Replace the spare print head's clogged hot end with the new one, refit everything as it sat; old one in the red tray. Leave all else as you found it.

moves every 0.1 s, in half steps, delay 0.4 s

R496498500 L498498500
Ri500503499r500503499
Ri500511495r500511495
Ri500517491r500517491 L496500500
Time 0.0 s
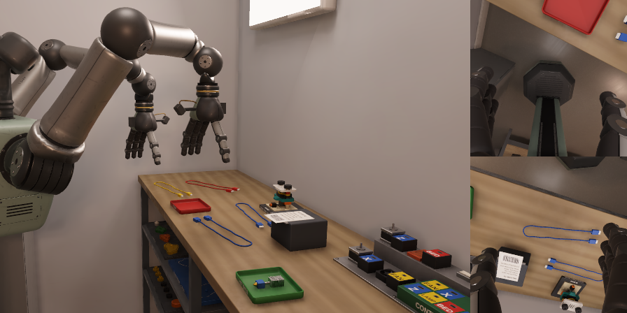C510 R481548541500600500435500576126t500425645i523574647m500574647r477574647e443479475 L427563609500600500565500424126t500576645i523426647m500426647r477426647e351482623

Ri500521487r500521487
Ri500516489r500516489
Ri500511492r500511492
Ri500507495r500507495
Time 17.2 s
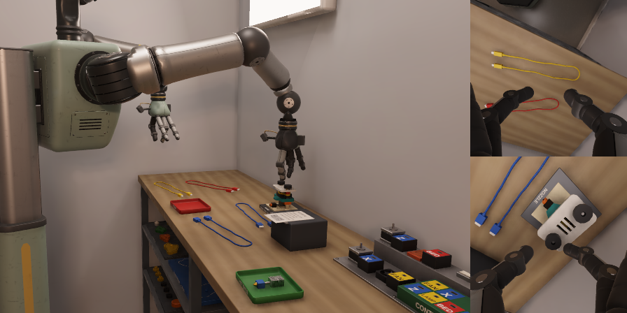C510 R542576605500600500549500587038t500471645i523601631m500527646r477601631e507478543 L426557690500600500437501578039t500529645i523402633m500473646r477399630e353466688

Li500496496
hold
hold
hold
Li500496496
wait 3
Li500496497
R500498496 L498498496
R500498494 L498496496
Li500496496
hold
Li500496497
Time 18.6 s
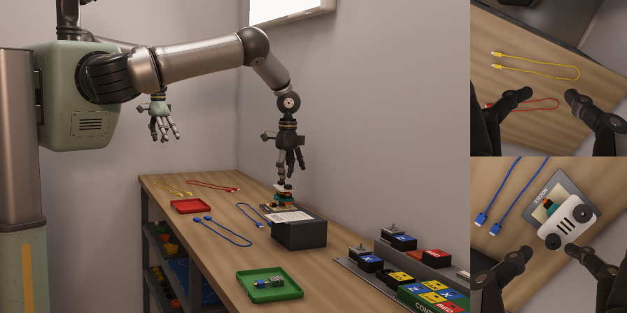C510 R542576605500600500549500587039t500471645i523601631m500528646r477601631e507478543 L426557690501600500437501578039t500529645i523402633m500472646r477397629e353466688

Ri500502498r500502498 Li500498498
R502504500500494500500t500503500m500497500 Li500497497
R504512502500486500500t500503499m500495499
R506522504500480500500t500501500m500499500
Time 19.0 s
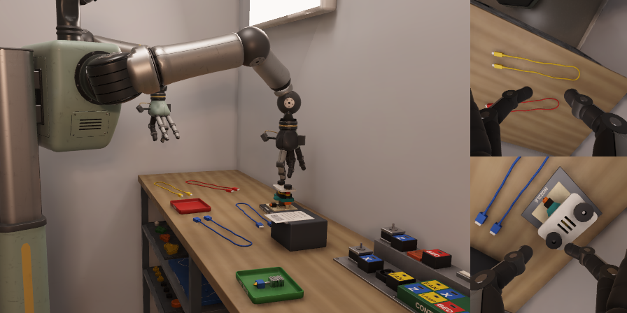C510 R542576605500600500549500587039t500471645i523601631m500528646r477601631e507478543 L425557689501600500437501578039t500529645i523401632m500472646r477397629e353466688

R506526504500480500500t500501500m500498500
R504526502502484500500t500504499i500501499m500494499r500501499
R500522498t500501500i500503497m500499500r500503497
R498514496t500504501i500503497m500497501r500503497
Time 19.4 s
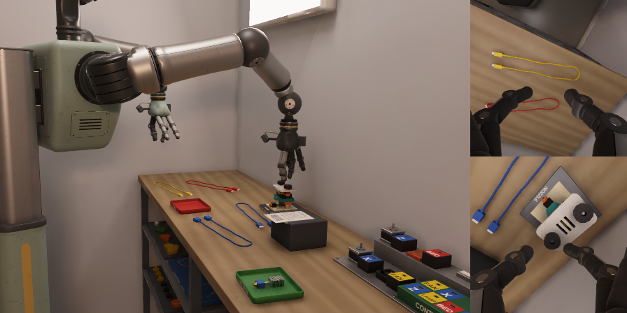C510 R543578605500600499543501590034t500473644i523600632m500525646r477600632e506480545 L425557689501600500437501578039t500529645i523398629m500472646r477397629e353466688

R498504498t500503501m500497501
Rt500504500
Rt500505500m500496500
Rt500503499i500503497m500496499r500503497
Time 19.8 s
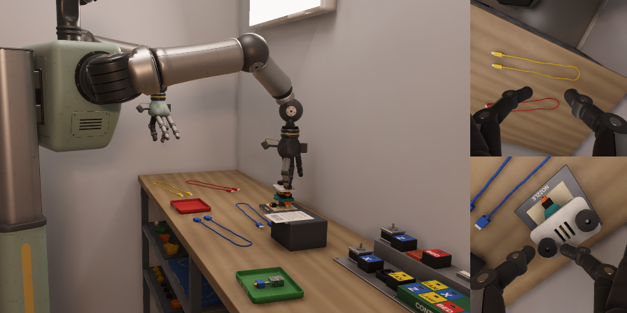C510 R544583606500600500534500594030t500474644i523599632m500522646r477599632e507483546 L425557689501600500437501578039t500529645i523398629m500472646r477397629e353466688

Rt500506498i500501499m500490497r500501499
Rt500510496i500498502m500485494r500498502
R498498498500470500500t500510496i500495504m500485494r500495504e500512506
R498498498500426500500t500511496i500494504m500485494r500494504e500512506
R498498496500398498500t500510497i500494504r500494504e499508508
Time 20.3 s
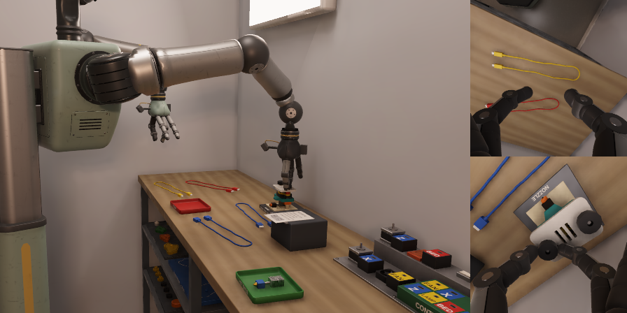C510 R544584606500600500534500594021t500478645i523598633m500518646r477598633e507483546 L425557689501600500437501578039t500529645i523398629m500472646r477397629e353466688

R498496496500390498500i500494504r500494504e497502510
R500496498500388500500t500510497i500493504r500493504e497506510
R500498498500386500500
R500498498500390500500i500495503r500495503e497504508
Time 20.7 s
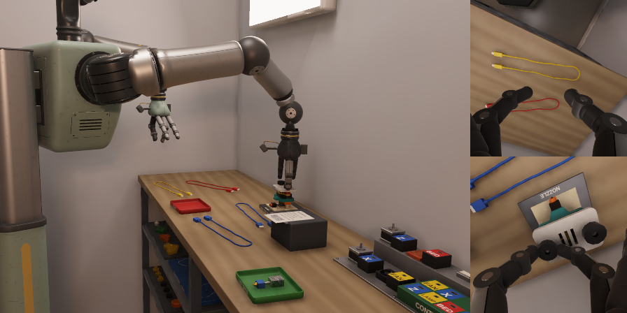C510 R544584606500600500489500599019t500479644i523592638m500516646r477592638e507484546 L425557689501600500437501578039t500529645i523398629m500472646r477397629e353466688

R500496498500388500500i500495503r500494503e497506508
R500498498500390500500e498504506
R500498498500388498500e497502508
R500496498500386498500r500497501e500506504
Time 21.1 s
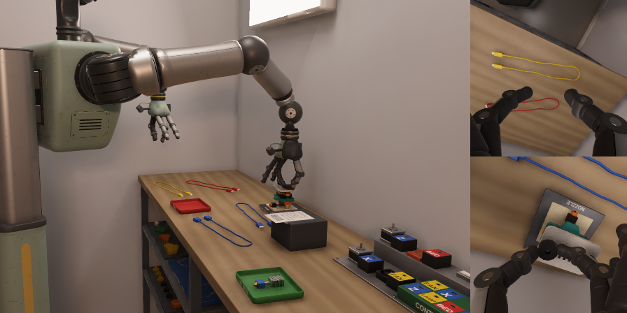C510 R544584606500600500418500558019t500480644i523585642m500517646r477585642e507484546 L425557689501600500437501578039t500529645i523398629m500472646r477397629e353466688

R500496500500388500500
R500498500500388500500e497502508
R498496500502386500500
R498498498502386500500e500506506
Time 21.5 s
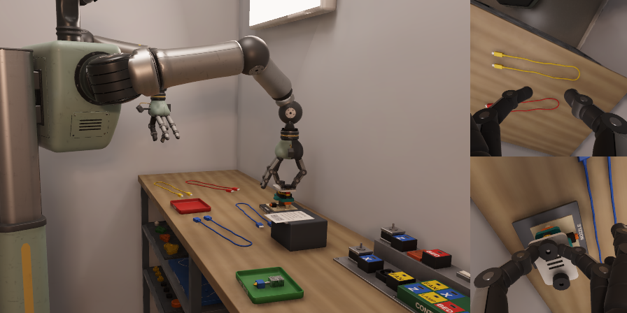C510 R544583606500600499402500479019t500480644i523581644m500517646r477580644e507484546 L425557689501600500437501578039t500529645i523398629m500472646r477397629e353466688

R498498500500386500500e500512504
R498498500500390500500
R498498500500388500500e498504506 L498498498
R498496500502386498500e500506506
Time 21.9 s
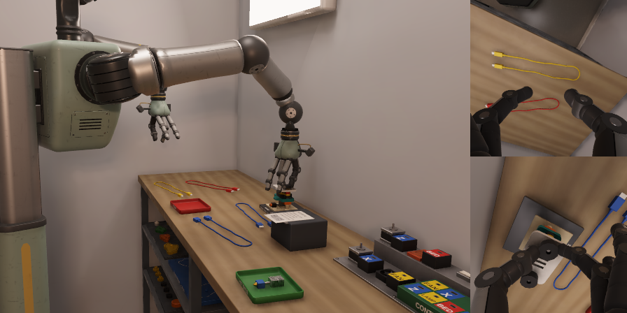C510 R544583606500600500451500413019t500481644i523581644m500517646r477578645e507483546 L426557689501600500437501578039t500529645i523398629m500472646r477397629e353466688

R498498498502388500500t500508497r500499500e497500508
R498498498500388500500t500504499m500493498e495494510
R498498500500388500500t500500499m500500501r500501500
R498498500500414500500t500499500m500501500r500501500
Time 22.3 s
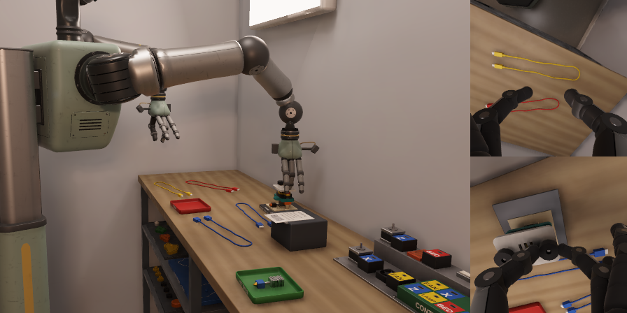C510 R544583606500600500530500405019t500481644i523581644m500518646r477578645e507484546 L425557689501600500437501578039t500529645i523398629m500472646r477397629e353466688

R498498498500460500500
Rt500499500m500500499
R498498496t500498500m500501499
Rt500497500m500503499
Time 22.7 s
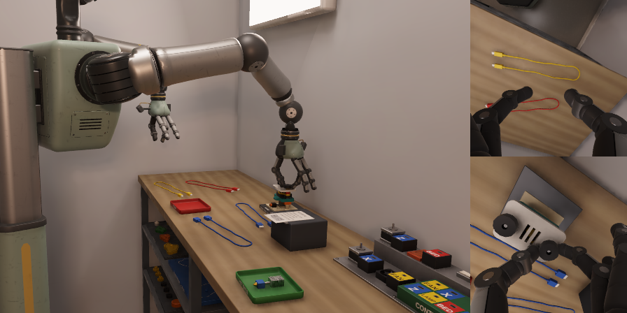C510 R544583606500600499588500452022t500480644i523581644m500519647r477579645e506481548 L425557689501600500437501578039t500529645i523398629m500472646r477397629e353466688

R498498498500514500500
R498498498500556500500i500506497m500502500r500507497
R498498498500594500500t500498501i500512493m500501501r500514492
R498500496500608500500i500515490m500501501r500518489
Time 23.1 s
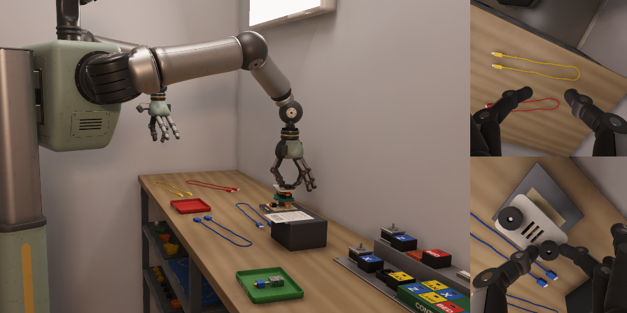C510 R544583606500600499590500456025t500478644i523581644m500521646r477578645e506481547 L425557689501600500437501578039t500529645i523398629m500472646r477397629e353466688

R498500496500612500500i500511492
R498500496500614500500i500508494r500511492
R498498498500612500500i500507494
R498498498500612500500i500507494r500504496e500514506
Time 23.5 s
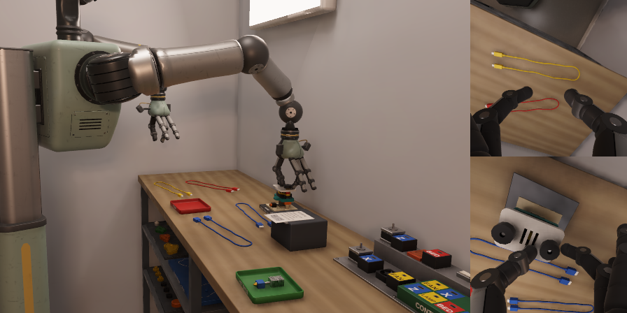C510 R544583606500600500551500414030t500476645i523592638m500523647r477591638e507485546 L425557689501600500437501578039t500529645i523398629m500472646r477397629e353466688

R498498498500612500500i500504496r500502498
R498496498500612500500e497502508
R498498496500612500500i500501499e497498508
R498498498500612500500e497502508
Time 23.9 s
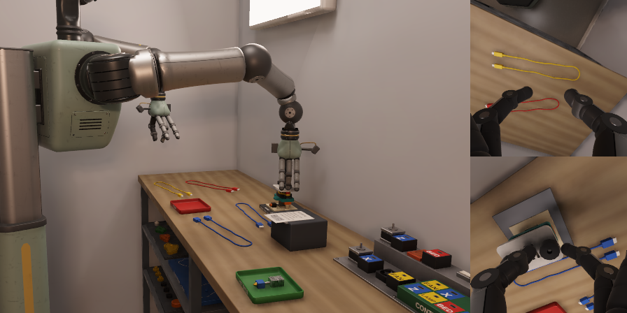C510 R544583606500600500469500405030t500475645i523600631m500523647r477601631e508489545 L425557689501600500437501578039t500529645i523398629m500472646r477397629e353466688

R498500498500614500500e497504508
R498500498500614500500e497506510
R498496498500612500500e497504510
R498498496500614500500e497504510
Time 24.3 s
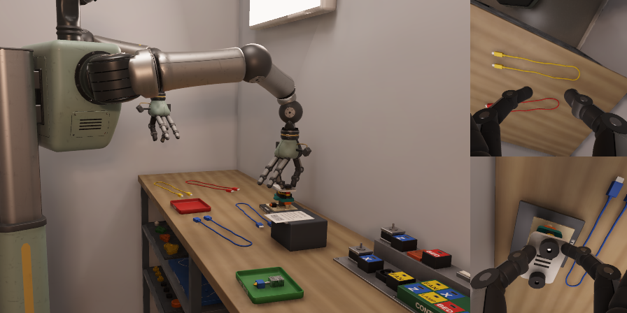C510 R544583606500600500409500458030t500475645i523603629m500523647r477602630e508489545 L425557689501600500437501578039t500529645i523398629m500472646r477397629e353466688

R498498498500610500500e497502508
R498498498500612500500e497504508
R498498498500612500500e497504508
R498498498500614500500e497504508
